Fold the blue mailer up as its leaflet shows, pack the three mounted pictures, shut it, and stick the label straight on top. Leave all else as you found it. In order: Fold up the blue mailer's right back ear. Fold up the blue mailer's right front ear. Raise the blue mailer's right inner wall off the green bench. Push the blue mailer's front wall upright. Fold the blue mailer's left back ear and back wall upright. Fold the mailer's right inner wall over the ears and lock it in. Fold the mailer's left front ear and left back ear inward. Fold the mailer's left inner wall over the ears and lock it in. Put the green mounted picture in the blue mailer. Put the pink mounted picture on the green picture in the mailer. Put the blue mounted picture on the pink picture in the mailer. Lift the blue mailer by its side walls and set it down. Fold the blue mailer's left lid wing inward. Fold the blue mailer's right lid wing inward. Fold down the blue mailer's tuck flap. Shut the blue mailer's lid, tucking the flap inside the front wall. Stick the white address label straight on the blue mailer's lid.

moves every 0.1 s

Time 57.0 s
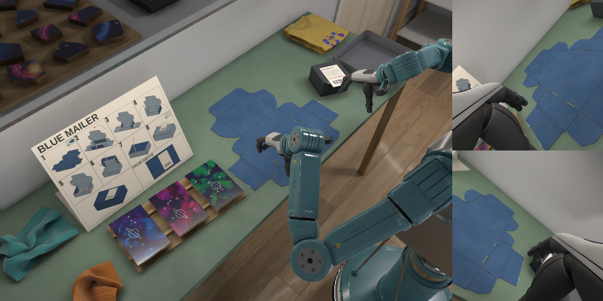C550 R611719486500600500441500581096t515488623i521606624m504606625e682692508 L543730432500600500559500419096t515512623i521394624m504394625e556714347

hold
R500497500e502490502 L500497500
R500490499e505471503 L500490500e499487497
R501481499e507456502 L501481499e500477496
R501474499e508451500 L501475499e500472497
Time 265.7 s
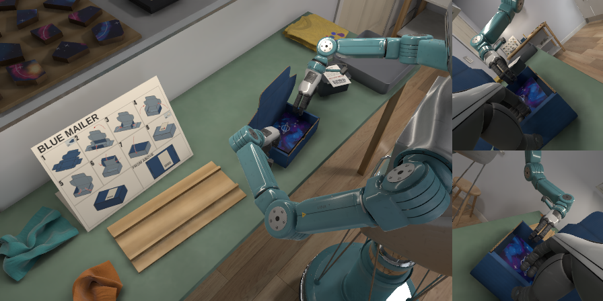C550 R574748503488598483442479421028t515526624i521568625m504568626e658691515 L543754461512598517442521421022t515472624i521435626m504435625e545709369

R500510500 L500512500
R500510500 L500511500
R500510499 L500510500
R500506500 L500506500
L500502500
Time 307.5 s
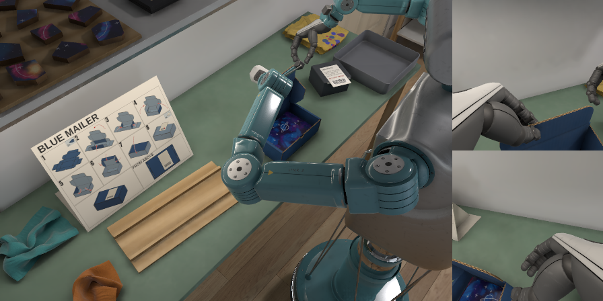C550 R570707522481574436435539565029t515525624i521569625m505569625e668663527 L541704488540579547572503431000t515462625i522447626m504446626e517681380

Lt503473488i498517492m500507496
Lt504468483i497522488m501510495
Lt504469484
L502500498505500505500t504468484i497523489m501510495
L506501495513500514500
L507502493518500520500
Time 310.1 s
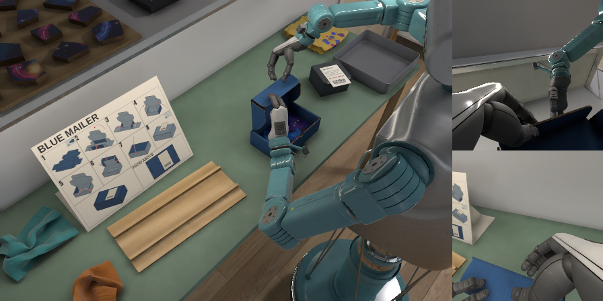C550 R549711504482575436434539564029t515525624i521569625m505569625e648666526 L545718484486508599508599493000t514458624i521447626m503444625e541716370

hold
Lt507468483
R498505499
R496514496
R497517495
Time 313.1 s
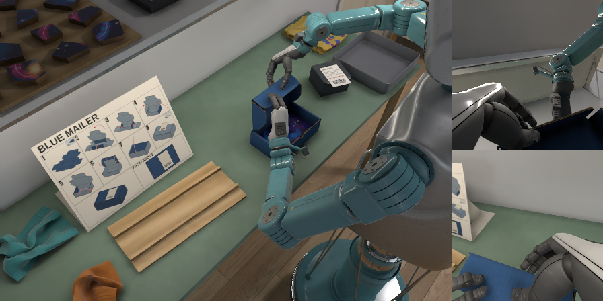C550 R549718502482573434435541564031t515524624i521570626m505570626e647669526 L545719484486507599507600494009t514465624i519443626m501440625e541716370

Lt501506499m502498500
Lt501501500i501499500m502501500
L499501499499500499500i501500500
L498503497498501498500
L499502487
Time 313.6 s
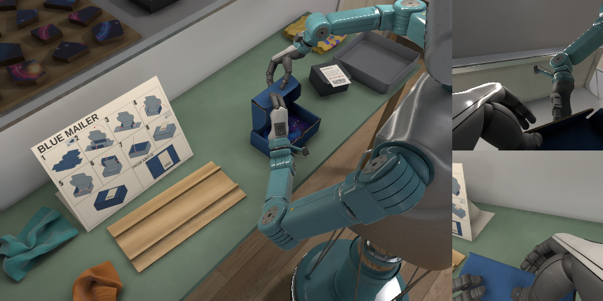C550 R549718502482573434435541564030t515525624i521570626m505570626e647669526 L545719484487509599508599492017t515470624i521438626m504438625e540715369

L502499471
L498498467494501499500
Rt497504499 L488499475484503499500
R503502499503500502500t498504499 L480499483477506499500
R509502494507500507500 L477499486475507499500
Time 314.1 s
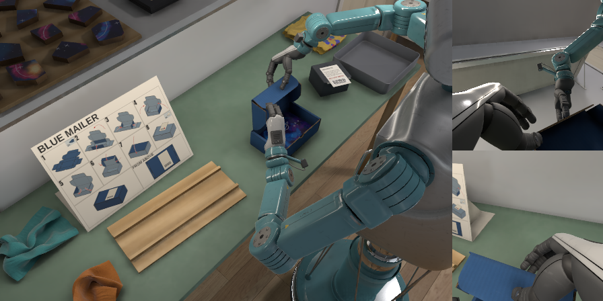C550 R549718502482574436434539564030t514525624i521570626m505570626e647669526 L541719470491529595509595471016t515469624i521438626m504438625e533709350

R514502489511500511500 L479499486476506499500
R516503486512500512500t498503499 L481500487477506499500
R516504486512500512500 L483500489478506498500e478467489
R516506486513500513500 L483499490479506498500e468451498
R516507486513500514500t497501500 L483500490480505499500e467440504
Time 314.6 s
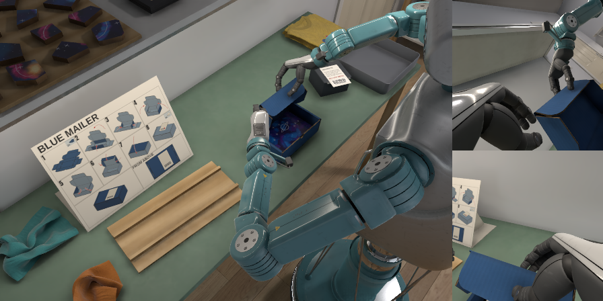C550 R556719495465581453429510570028t515527623i521570626m505570626e659673526 L531720463502566575505575434016t515469624i521438626m504438625e521691342

R516508486513500513500t497500500m499499499 L482501490480505499500
R515510487512500513500t497499500 L482501490479505498500
R512510488511500511500t498499500 L481502490478505498500
R508506493507500507500t498499501 L479502489477505499500
Rt498499501 L479501489477505499500
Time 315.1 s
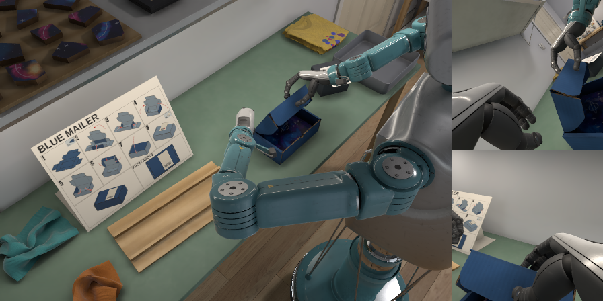C550 R562722489448580469430482569029t514526624i521570626m504570625e668681523 L522722456510589544498545411016t515469624i521438626m504438625e510658350

L485499493485503500500
R500502501t499499500m500498500
hold
Rm501498500
hold
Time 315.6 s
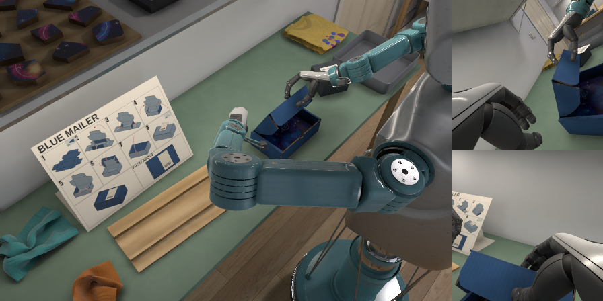C550 R562722489448579469430481569031t514524625i521570626m504570626e668682523 L518722454511594532496533406016t515469624i521438626m504438625e510647355

Rt499500500m501498500 L500500500
Rt499500500m500498500 L498506509499507501500t500506500i500494499m500494500
Rt500500499m500498499 L496517526499519503500t500511500i500488499m500488500
L494525537498527505500t500516500i500484500m500485500
Rt500501500m500497499 L493527539498528505500t500517500i500482500m500483500
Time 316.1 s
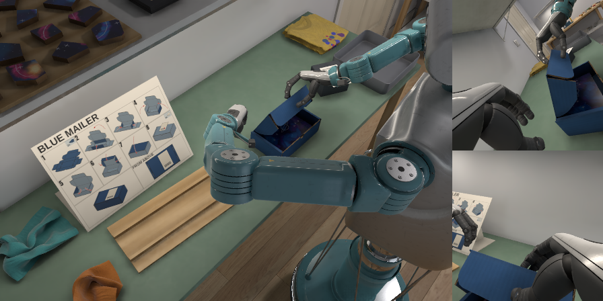C550 R562723489448580469430481569032t515523624i521570626m504569625e668682523 L517729463514595527472530409037t515479624i521427625m504427625e510657367

L495524536499525504500t500518500i500482500m500482500
R500501500500500500500 L498520529500520503500t500516500i500485500m500484500
L499517525500516503500
Rt499502500 L502517523499513503500i500496500
Rm499498499 L513519521499508502500
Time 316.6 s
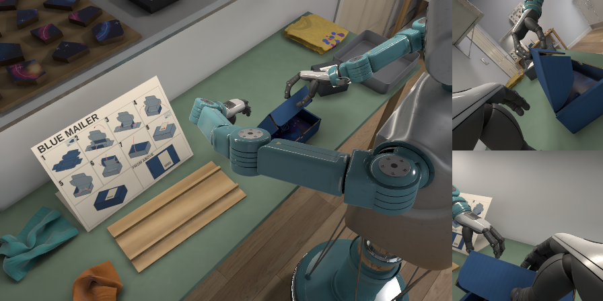C550 R562723489448580469430481569031t515523625i521570626m504569625e668682523 L517739479518596520439527425079t515500624i521407625m504406625e521673395

L523520520
Rt499503500 L526521519
L526520519
L525518519
Rt500503499 L524514518
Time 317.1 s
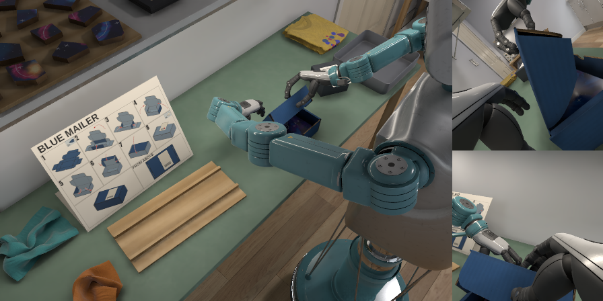C550 R562722489448579468430481569031t515524625i521570626m503570625e668682523 L531750489517597519437526427080t515501624i521406625m504406625e532681406

Rm501498499 L522510516
L520507515
L519505515
L517504513
Rm500497500 L510503507
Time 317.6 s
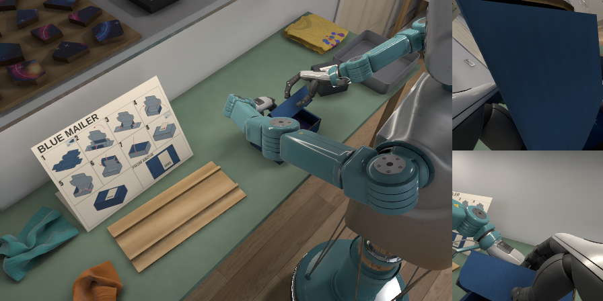C550 R562723489448579468430481569031t515524624i521570626m504570625e668682523 L542754497517597519437526427080t515501624i521406625m504406625e541684413

L503501502
L500500500
Rm500496499
hold
R500502500
R502506498
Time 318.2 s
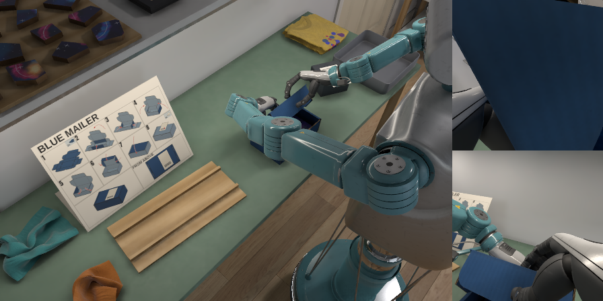C550 R562723489448579468430481569031t515524624i521570626m504570625e668682523 L543754497517597519437526427080t515501624i521406625m504406625e541684413

R505511496502500502500
R508513494505500505500
R509513493508500508500
R509513493510500510500
R508514493510500510500m499497500e509517490
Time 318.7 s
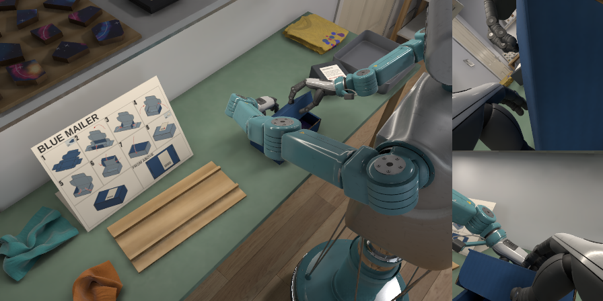C550 R565727486440576476432466565031t516524624i521570626m505569625e673688519 L543754497517597519437526427080t515501624i521406625m504406625e541684413

R507514494509501509500
R506512495507501508500t499504500 Lt501500501
R504508497504500504500
R501505500m500498499
Rt499505499 Lt501499500
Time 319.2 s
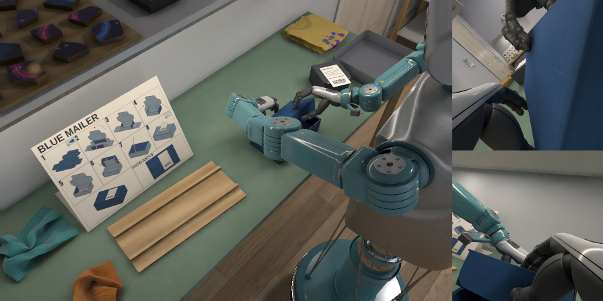C550 R568731484432571484436453561031t515523625i521570626m504569625e675693516 L543754497517597519437526427080t515501625i521406625m504406625e541684413

hold
R499502502499501499500t499502499i500502500m500501500
R497503504494501494500t499495499i500508500m500507500
R494505506489500488500t499488499i500512499m500513500
R493505507487500486500t499487500m500514500
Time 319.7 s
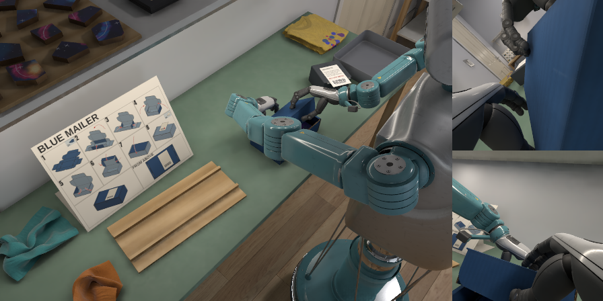C550 R567732484438575478433464565043t516519624i522577626m504576625e674691518 L543754497517597519437526427080t515501625i521406625m504406625e541684413

R494505507487501485500t499489500i500505500m500507500
R494505506487500485500t498493500m500501500
R494505505487500486500e485482510
R496505504489500489500t498500500 Lt501500499
R497506504491500491500t500505500i500499500m500499500
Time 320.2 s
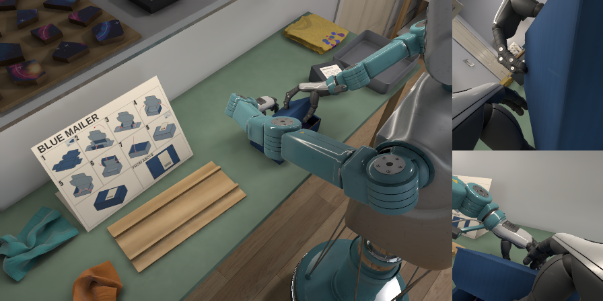C550 R565734487457581460428497570065t515504624i522582626m505585625e667683522 L543754497517597519437526427079t515500625i521406625m504406625e541684413

R498506502494500493500t501512500i499496499m500497500
R499506501496500495500
R500507500498500498500t501512500i500497500
R502507499500500500500
R503509497503500502500
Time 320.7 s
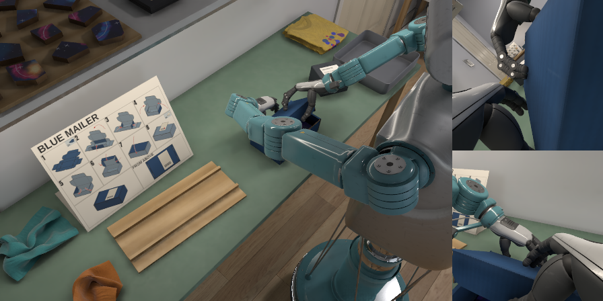C550 R564735487461581456428503569060t515508624i521578625m506588625e665682523 L543754497517597519437526427079t515500624i521406625m504406625e541684413

R504511496505501504500m498494500 Lt501501501
R505512496505501505500
R504513496505500506500
R504513496506500506500
R504513497506500506500 Lt501500500
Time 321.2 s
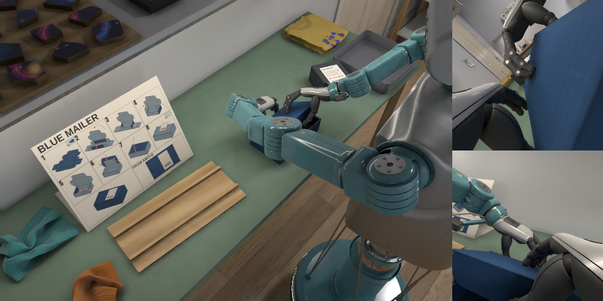C550 R566739486451580465429486569060t515508624i521578625m506588625e669689520 L543754497517597519437526427080t515501625i521406625m504406625e541684413

R503513497505500505500
R503513497505501505500
R503514498505501506500
R502513498505500505500e504510494
R501510499502500502500 Lt502500500
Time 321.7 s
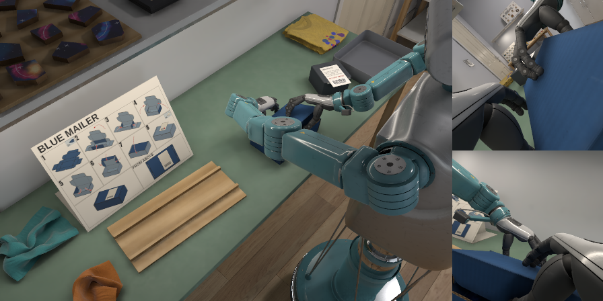C550 R567743485441577475432469566060t515508624i521578625m506588625e673695515 L543754497517597519437526427080t515501625i521406625m504406625e541684413

hold
Lt502499500
hold
Rt501508500
R499504498496500496500t501504501i500504501m498497501
R499503496494500493500t500497501i500511501m498503501
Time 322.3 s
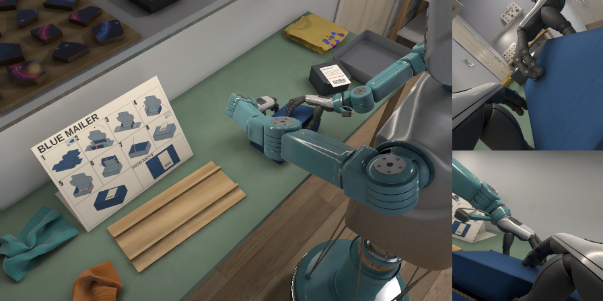C550 R567743484442577474431471567063t514507625i521581626m506589625e673695516 L543754497517597519437526427079t515501624i521406625m504406625e541684413

R500504494494500492500t501492500i500515500m498506501
R501505493495501491500t501492499m498505500
R503507492495501490500t502492499m498502500
R503508492495500489500t503491499
R502509494497500488500t502492499m497496501
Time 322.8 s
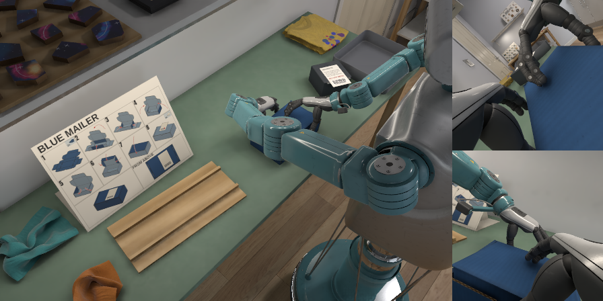C550 R568745482455584469429487569084t516498624i521594626m505600624e668693518 L543754497517597519437526427080t516501624i521406625m504406625e541684413

R501507497498501490500t500499500m498494501
R501506498498501494500t499502501m498493501
R502506498499500497500m499493501
Rm498492501
Rt500501500m498491501
Rm498490501 Lt500500499
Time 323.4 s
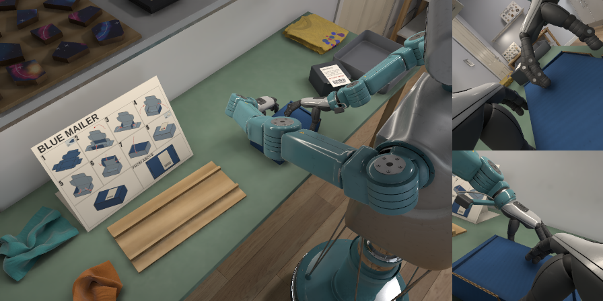C550 R568746482459586470428491569082t515499625i521594626m505599625e665692518 L543754497517597519437526427079t516500624i521406625m504406625e541684413

Rm498489501
R501504498t500502500i500498500m499493501 L498500499t499497500i500503500m500503500
R502497498t500508500i500492500m499489501 L490497493t499491501i500509500m500509500e489501490
R502489498t500511500i500489500m499487501 L481493488t499486501i500512500m500512500e482499484
R500482499t500511500i500489500m500488500 L477489485t500488500i500512500m500512500e480495483
R500477499500500498500t500511500i500489500m500488500 L477485484t500490500i500512500m500512500e480491482
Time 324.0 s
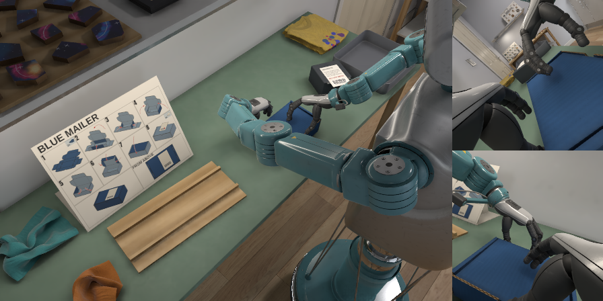C550 R568742481461587469428493569060t515509625i521583626m504586626e665690519 L536751493517597519437526427055t515488625i521418625m504418625e534683408

R504466496502498489500t500510500i500488500m500488500 L478477484t500491500i500512500m500512500
R509461494505493482500t500509500i500488500m500488500e475468513 L478469484500499500500t500491500i500505500m500505500
R513472500508483484500t500509500i500494500m500487500 L481466482499497502500t500496500i500505500m500505500
R514486509508475490500t500510500i500494500m500494500 L487467479497494504500t500497500
R513493513507474494500t500504500m500495500 L497471478495490507500t500498499m500502499
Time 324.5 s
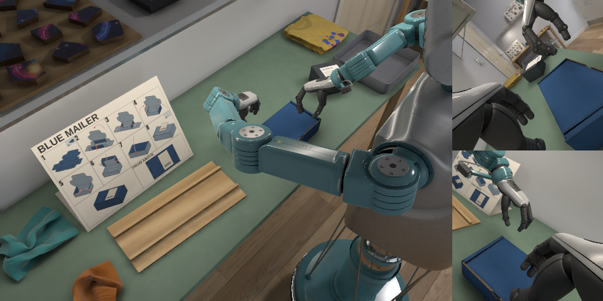C550 R574728481487595473415503552029t515524625i521569626m504567626e661676525 L525736483512597519440522423034t515478625i521430625m504429625e520670393

R511495512506477495500t500504500 L505475477494487509500t501487497i500508498m500505499e481443473
R511495510506477495500t500504499i500496499m500497499 L510477475493485510500t500497500i500502500m500501500
R512495511506476495500t500502500i500499500m500499500 L511476472492483511500t501492499i500506499m500503500
R513495513507474495500t500501500 L511475473492483511500t499505501i500496501m500498501
R514495514508472495500i500501500 L505484481495489507500
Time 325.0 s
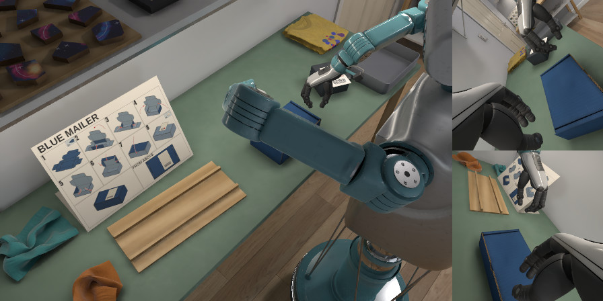C550 R581725488507598483401508510022t515528624i521565626m504565626e667667527 L529722470489599507462502408021t516470623i521435625m504433625e520631389

R514495514508471494500 L500494492
R514495513508470494500e500486501
R514494513508470494500
R516494513509470494500
R517495513509469494500
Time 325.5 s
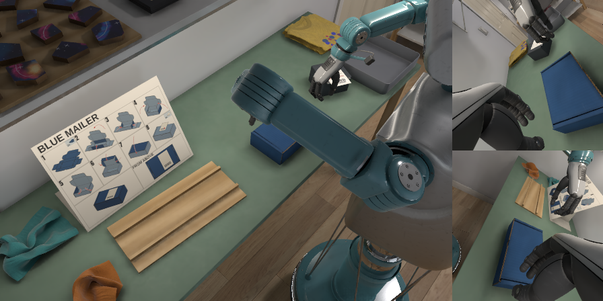C550 R590722496520598506411521459022t515528625i521565625m504565626e668661528 L529721467487599505465500406030t515476624i521431625m504431626e523625390

R516496514509470494500
R517497514510471494500
R520500515513471494500
R522503517514471495500
R522505517514472496500
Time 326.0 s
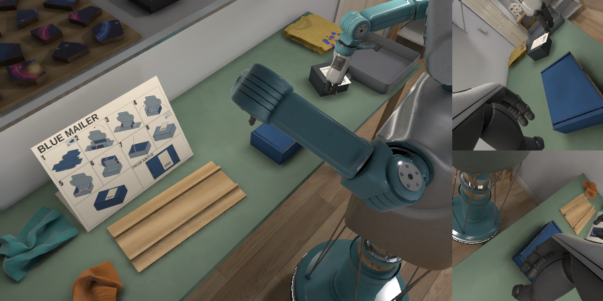C550 R600721505519591537447541426022t515528625i521565625m504565626e669659528 L528721467487599505465500406030t515476624i521431625m504431626e523626390

R522505517514472496500e510495499
R523505517515472496500
R523504518515472496500
R524505518514473496500
R523505518514473497500
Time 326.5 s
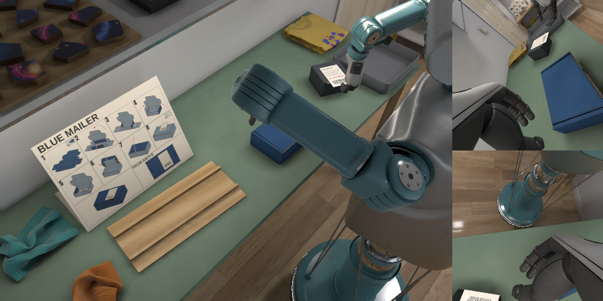C550 R612723515498577564491564424022t515528625i521565625m504565626e677658526 L528721467487599505465500406030t515476624i521431625m504431626e523626390

R524505518515472496500 L500500500
R523508517516474497500
R516526509519484500500
R508544499523494504500
R501537494518498505500
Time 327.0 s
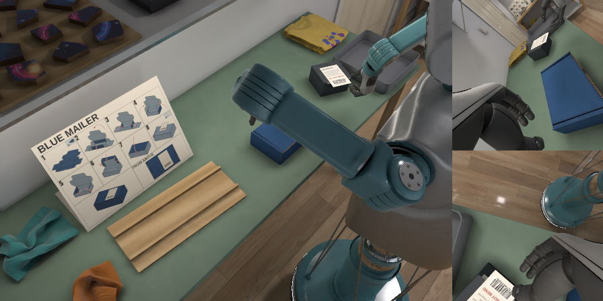C550 R621733522474552582517586451022t515528625i521565625m504565626e685663524 L529721467487599505465500406030t515476624i521431625m504431626e523626390

R499516495
hold
hold
R498510505502500502500
R497519512505500503500e493505501
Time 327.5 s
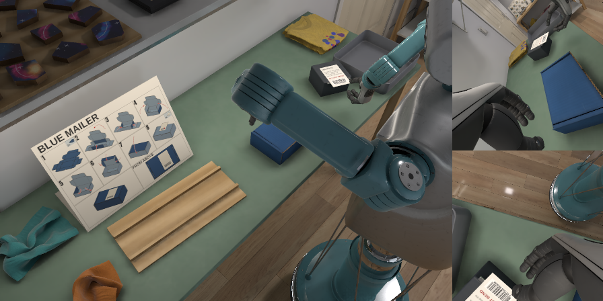C550 R620738522472544585514590458022t515528625i521565625m504565626e682667524 L528721467487599505465500406030t515476624i521431625m504431626e523626390

R497522514507500502500e491508502
R496519514506499502500e491509500
R496512514504500501500
R495504514502500501500
R495501513
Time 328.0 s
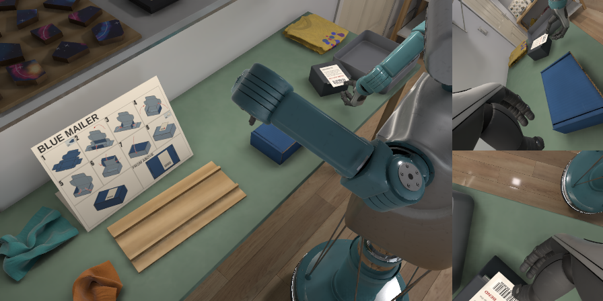C550 R618746530470535589511594467022t515528625i521565625m504565626e678670525 L528721467487599505465500406030t515476624i521431625m504431626e523626390

R496500513
R496500514
R496500513501500500500
R497500508
hold
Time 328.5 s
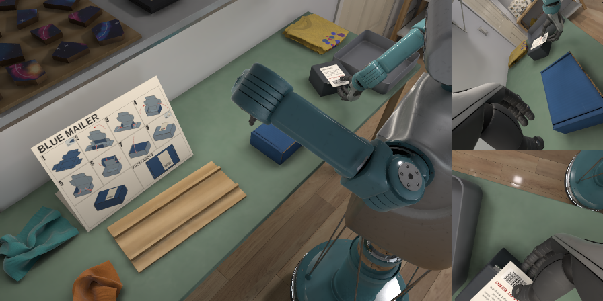C550 R616746536470534589511594468022t515528625i521565625m504565626e679669525 L528721467487599505465500406030t515476624i521431625m504431626e523626390

hold
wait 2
Rt500503500i500497500m500496500
Rt500506500i500495500m500494500
Ri500495500m500494499
Rt500505500i500495500m500494499
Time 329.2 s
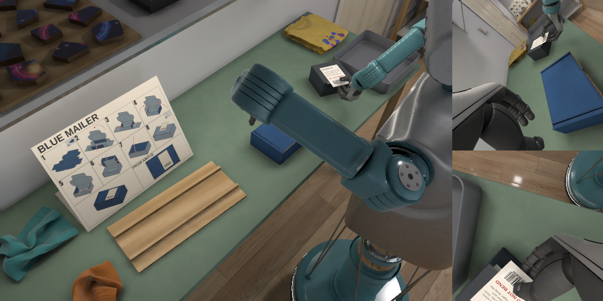C550 R616746536470534589511594468013t515533625i521561625m504560626e679669525 L528721467487599505465500406030t515476624i521431625m504431626e523626390

Rt500505500i500495500m500494500
Rt500505500i500495500
Rt500505500i500494500m500495500
Rt500505500i500494500m500496500
Rt500501499i500498499m500499499
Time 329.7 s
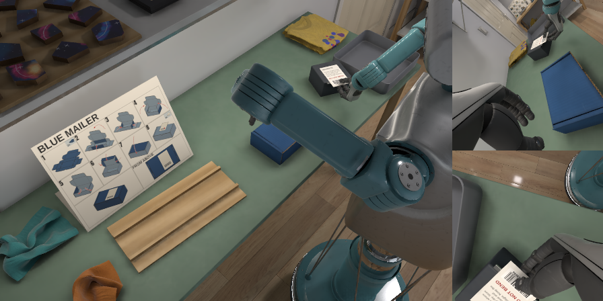C550 R616746536470534589511594468000t515539625i521553626m504553626e679669525 L528721467487599505465500406030t515476624i521431625m504431626e523626390

Rt501512495i499493496m500496497
Rt502524489i498487493m501492495
Rt504531485i498482491m501490495
Rt504529485m501490495
hold
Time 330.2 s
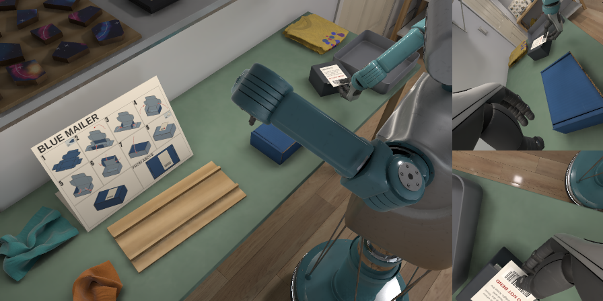C550 R616746537470534589511594468000t516542624i521552624m505552625e679669525 L528721467487599505465500406030t515476624i521431625m504431626e523626390

R500500499
R501497498499500500500t503527486
R501494498498500500500
R501493498497500499500
R501491496497500499500
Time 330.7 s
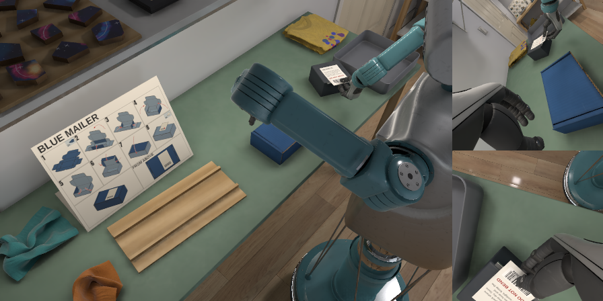C550 R616744536470537588512593465000t516542623i522552625m505552625e680667525 L528721468487599505465500406030t515476624i521431625m504431626e523626390

R502484493497500499500
R503477490497500499500
R504470489496500499500
R503465489495500498500
R499462487496499498500
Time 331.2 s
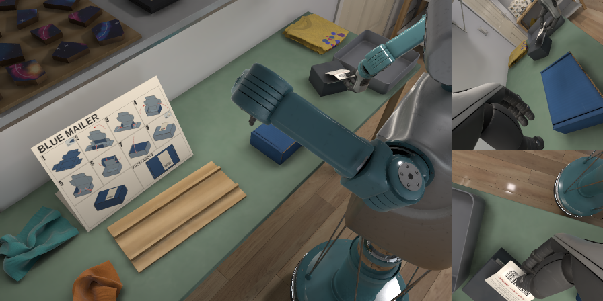C550 R618731531471544585514590458000t516542623i522552625m505552625e685662524 L529721467487599505465500406030t515476624i521431625m504431626e523626390

R492463483497496498500
R480473475498491499500
R469483468499488500500e463495510
R462488465500486500500e450495510
R461489464500485500500m500489494
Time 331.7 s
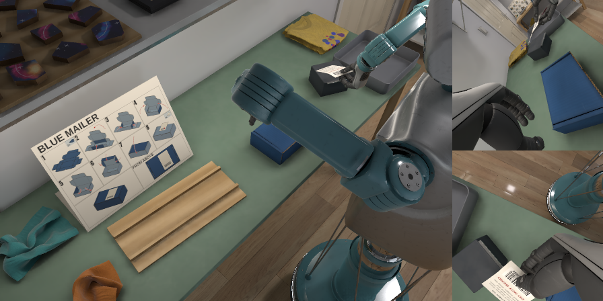C550 R605718516458547577523588459000t516542623i522552625m505552625e673658527 L528721467487599505465500406030t515476624i521431625m504431626e523626390

R464488463500485500500
R466487462500485500500
R465488463500485500500
R466489466500487500500
R479493479500492501500
